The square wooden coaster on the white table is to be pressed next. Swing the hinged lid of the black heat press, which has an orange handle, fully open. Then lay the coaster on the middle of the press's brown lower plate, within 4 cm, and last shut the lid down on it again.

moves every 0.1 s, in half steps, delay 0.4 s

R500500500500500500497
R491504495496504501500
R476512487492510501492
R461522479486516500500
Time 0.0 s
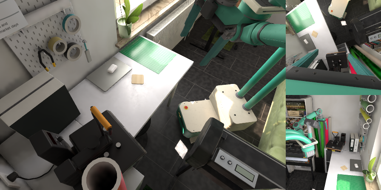C556 R547595365484599506537512408128e642573353

R449530471480522501486
R441532470478526503500
R439534468478528503495
R439532466476528503500
R439532466476526503494
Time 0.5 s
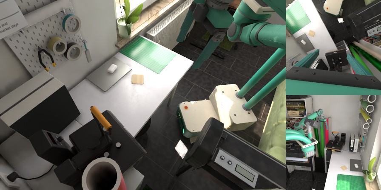C556 R539600361484599498526503404114e636574352

R439532468478526503500
R439532468478528501495
R437532469476528503500
R437532469476526503494
R439532468476526503500
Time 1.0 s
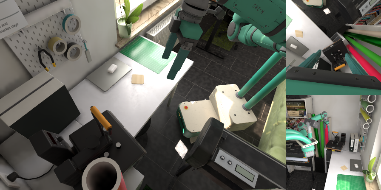C556 R522609352480596483500483402103e625578350

R437532469476526503495
R437530469478526503500
R437530469478528503494
R439530468478528503500
R437532471476528503495
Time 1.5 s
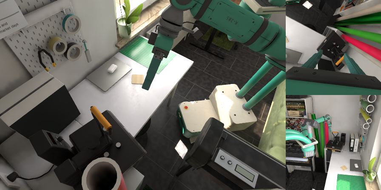C556 R503619342471590467474460412087e616583350

R437530471476526503500
R437530471478526503495
R439530470478526503500
R441528472480526503500
R455522480484520504500
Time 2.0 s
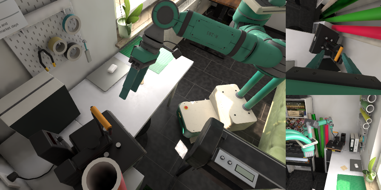C556 R488626334461582459456444430076e609589349

R476512487490510503500
R489504495496504503500
hold
R500500500500500500500
hold
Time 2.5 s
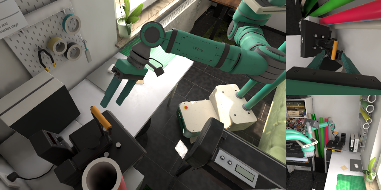C556 R475633328451575455445434449071e604595348

R500500500500500500494
R493508495
R482522486500500500492
R473534480500502500500
R470538476500502500495
R472536476
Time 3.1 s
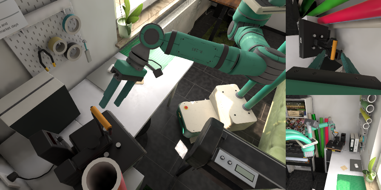C556 R473634327451574455445433450059e604596348

R475534479
R481526483
R488518488
R491510495
R496502501498500500497
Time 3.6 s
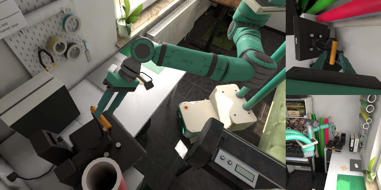C556 R466643322450575456444434450054e598602349

hold
R502498500500500500460
R500500500500500500460
R500500500500500500477
hold
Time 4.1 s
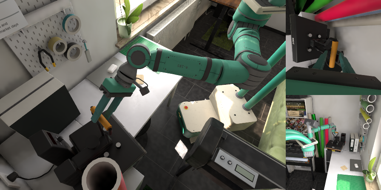C556 R464646320450574455445433451051e596604349

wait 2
R486486488497500505500
R470470474493500509500
R454456458488500514500
R442448448483500519500
R437450444481500521500
R440456446483500521500
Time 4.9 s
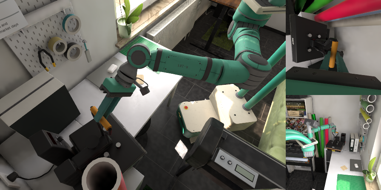C556 R463645319450573454445432451023e595603350

R440462446483500521500
R437464444483500519500
R437470444484500516500
R437474444484500518500
R437478444483500519500
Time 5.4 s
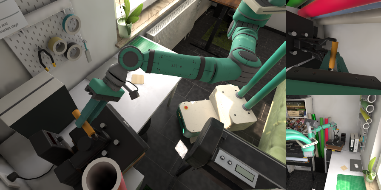C556 R449633306440560446456420460023e586604354

R440482448484500516500
R454486458488500512500
R467492470491500509500
R481496483
R489498492496500503500
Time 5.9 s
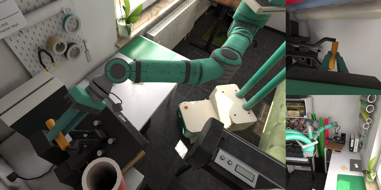C556 R433626292433542439469409472023e572610363

R495498495
hold
hold
R498500498498500502521
hold
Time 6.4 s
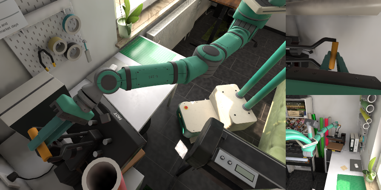C556 R426625286430536438474407476023e564612369

R498500498
hold
hold
hold
R517492518500500500513
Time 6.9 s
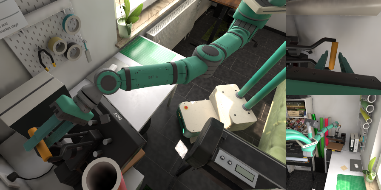C556 R426625286430535437474406477044e564612369

R536484537498502498527
R552480555495506497500
R555488573495510495504e592482440
R555498585491514491500
R548508596488520488503
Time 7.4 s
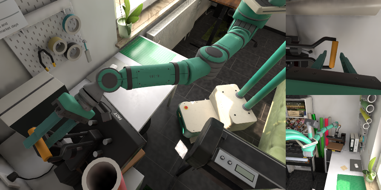C556 R431622291430534437474406479071e572610362

R547516600486522486500
R545520601486524484503
R543522603486524484500
R543520601486524484504
R543526601484524484500
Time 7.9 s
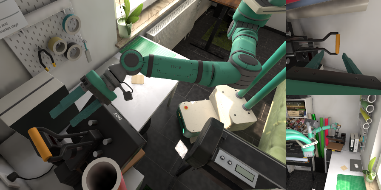C556 R444623313424534444464407492078e594605350

R543530599484524484503
R541536599486526484500e534472497
R540540597486526484503e528472500
R540546595484524484500e522478501
R540552593484524484504
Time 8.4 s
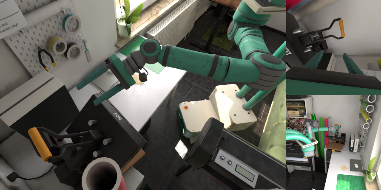C556 R457631342418538457451414518088e607600346

R539558589484524484500
R537562586484524484503e505518493
R534566584484524484500e499530492
R534568582486524484503e493518497
R532570580486524484500
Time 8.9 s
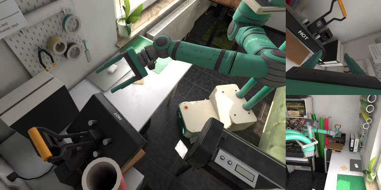C556 R468644368415544470447427542098e613595346

R532572578484524484503
R534574578484524484500
R534574578486522484504
R533574576486522484500
R534574578484524484503
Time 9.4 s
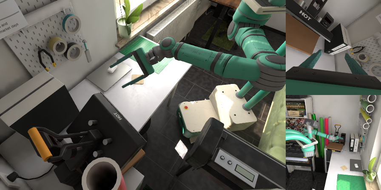C556 R476662388416551480449441562104e610600345

R536574578484524486500e454502517
R536574578486522486503e448504520
R535572576486522484500e445508522
R533572576484524484503
R535574576484524484500
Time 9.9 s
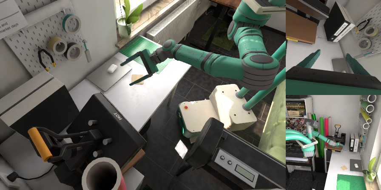C556 R486684411421561490459460582114e599602348

R535574576486522484504
R535572576486522484500
R536574578484524484503
R538574577484524484500
R537572575484522486503
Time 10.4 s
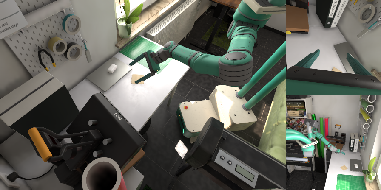C556 R495702430428570496472477593121e582607356

R535570572486522486500
R532566568486520486500
R526550553488516488500e448516556
R514528530493510493500e469506535
R506512511e488502514
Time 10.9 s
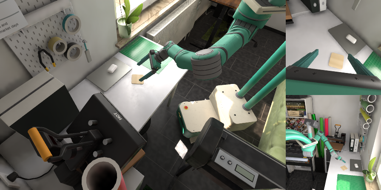C556 R505724453439579500494495600127e562616370

R503504504
hold
hold
R494524501
R486550500
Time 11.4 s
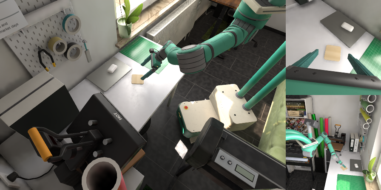C556 R508730459442582500500500600127e554619378

R482566501
R482570501
R482558501
R486542500
R490528501
R492520501
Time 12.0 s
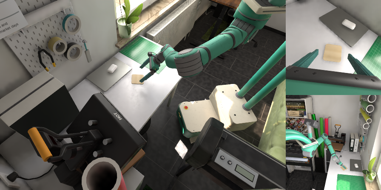C556 R505743459443582500500500600127e553630380

R494510501
hold
hold
R496506499500502500460
R496506499500502500460
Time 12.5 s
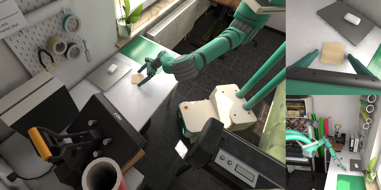C556 R503750459443582500500500600127e552635381

R496506499500500500460
R498506500500500500460
R498506500500500500490
R498506498500500500490
R498506498500500500490
hold
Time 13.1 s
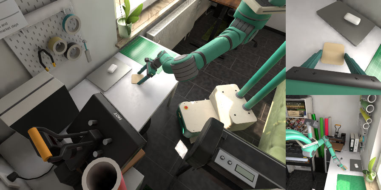C556 R502750459443582500500500600095e552635381

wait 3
R500482484
R499458468
R501436449500498500500e541450450
R502426433500494500500e559454433
R502430417500490502500e564448436
R501442409498484502500e561446447
R501456399498480502500e558454453
R503468393498476502500
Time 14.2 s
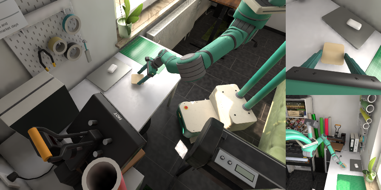C556 R502738448443582499498500600095e560625371

R502474391498474502500
R502476391498474502500
R504476390499474504500
R504478390499474504500
R502478391498474502500
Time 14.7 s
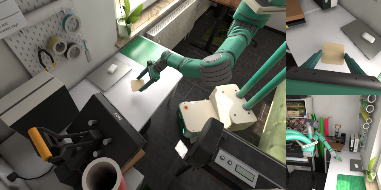C556 R503726421442581487479500598095e577613358

R502476391498474502500e559490473
R504476390499474504500e568508468
R506476390499474504500e561502475
R506476390496474503500
R505476394496476503500
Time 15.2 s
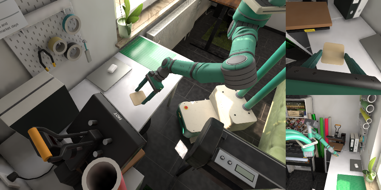C556 R505719387446579471453500588095e594607350

R503480411498480502500
R502486433498484502500
R503492463
R500496488500496500500
hold
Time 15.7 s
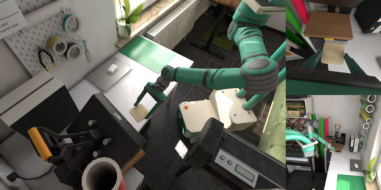C556 R506713360451577459435500576095e607604345

hold
R482504484
R461506467
R442508450
R430510437
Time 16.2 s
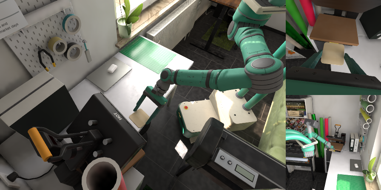C556 R506713357453577457433500574095e608604345

R424512434
R423510432
R423508432
R426510434
R430514437
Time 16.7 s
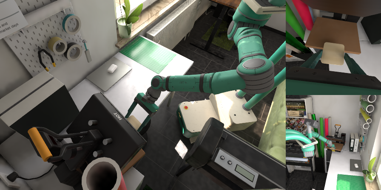C556 R490715343453577457433500574095e600607347

R437514444
R454514462
R470514476
R481514483
R484516486
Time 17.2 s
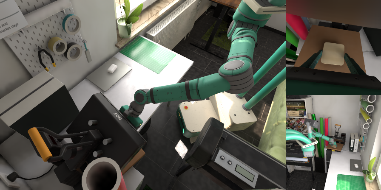C556 R470719325453577457433500574095e588614351

R486514486
R490512489
R495506497
hold
R498502500
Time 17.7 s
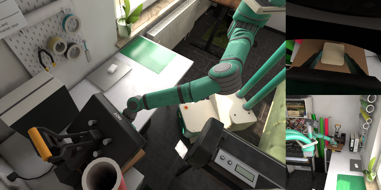C556 R465723320453577457433500574095e583620354

hold
R498502500498500500519
hold
hold
R500502500500500500500
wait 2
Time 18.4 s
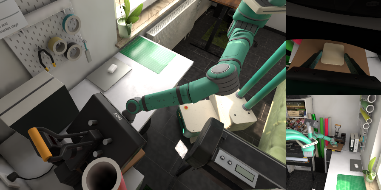C556 R465724320452577457433500574113e582621354

R514482514
R530462528500498502497
R549444543501496506500
R562442554503492508494
R569442561504488512500
R570444563506486513495
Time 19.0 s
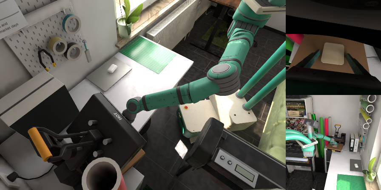C556 R468719323452576457433499574112e586616352

R565436559506486515500
R558428554507484519495
R547420544510480525500
R533414530512480529496
R519412517514480528500
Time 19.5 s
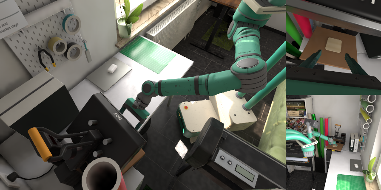C556 R484705337448572454427490567101e603604347

R507412507514480528496
R498414498513480531500
R491416493513482531496
R489416494514482530500
R491416491514482530496
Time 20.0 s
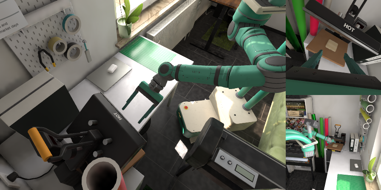C556 R493680346439563451421462549088e618599344

R488418490513482531500
R486418486512480529495
R480418485512482529500
R475418479514482530494
R469422470514482530500
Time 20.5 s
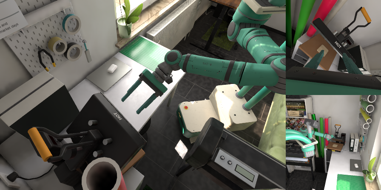C556 R491659344433552448428438531080e625601342

R460424463514482528500
R449428453514482528500
R437434444516484528500
R428448436514486524500
R423462432513488518497
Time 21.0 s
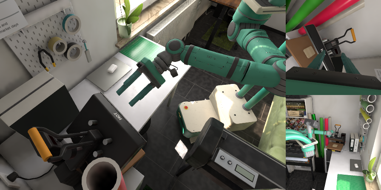C556 R485637338430541442444418509069e623604342

R421474431512492514500
R419482429510494513500
R417488427508496511500
R417488429507496509497
R419490427509496509500
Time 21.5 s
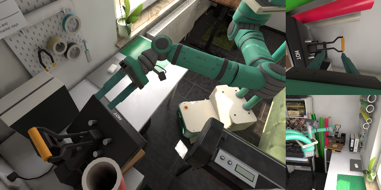C556 R466622321430535437463408490066e608608344

R417494429509496509493
R423508432505496507500
R431520441501498504497
R444522451
R459516466
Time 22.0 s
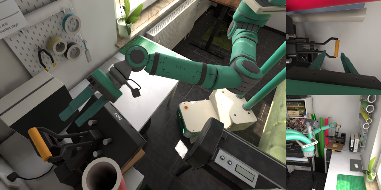C556 R444619301430535438472406478056e586612353

R472512476
R480508485
R489504492
hold
hold
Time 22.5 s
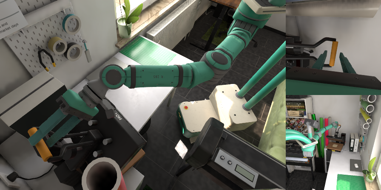C556 R429624288430535437474406476053e567614365

R498500502500500500460
R500500500500500500460
R500500500500500500460
R500500500500500500477
hold
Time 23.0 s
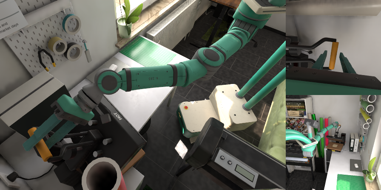C556 R427625286430534437475406477053e565615367

hold
R516504516503500495500
R535508531507500491500
R551514545510500488500
R560520552514502484500
R560528554516502482500
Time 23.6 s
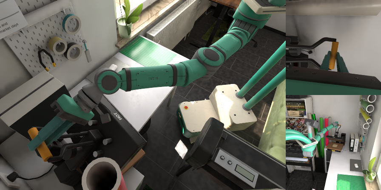C556 R428625287431536437473407476023e566614366

R558530552516500484500
R556534551514500484500
R556536549514500484500
R553540547514500484500
R553544547516500484500
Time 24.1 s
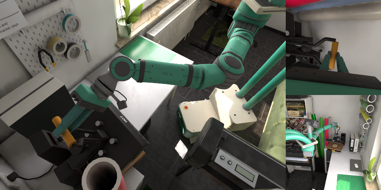C556 R443630301436550442463414466023e583612354

R549546543516500484500
R542542536512500486500
R530532528510500488500
R519520517507500493500
R509508509503500495500
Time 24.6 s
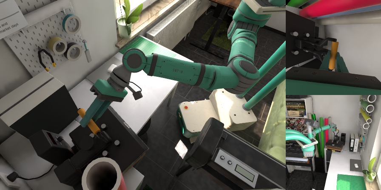C556 R457641314444565449452424456024e593612349

R507502505
R507502505502500498500
hold
hold
R505500505502500498525
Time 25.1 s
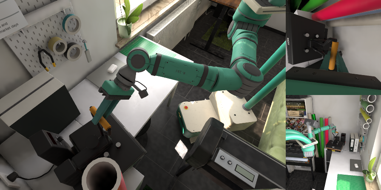C556 R462647318448571453447430452023e595613348

hold
hold
hold
R505492505500500500510
R516478514
R528460524500500500516
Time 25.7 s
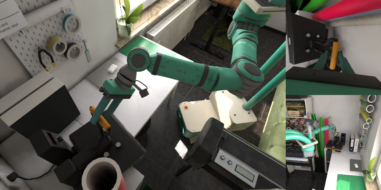C556 R463647319448572453447430452048e595612348

R537442533
R544428538500500500511
R544426540
R537434533502500500505
R528448526
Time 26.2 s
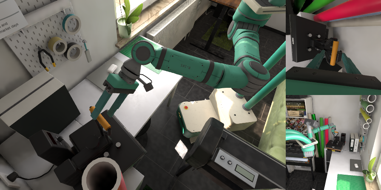C556 R469639324448572453447430452074e600607347

R519466517
R507486507500500498500
hold
hold
hold
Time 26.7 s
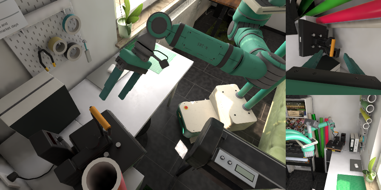C556 R478623332448572454447430452090e607598347

R500500500
hold
hold
hold
hold
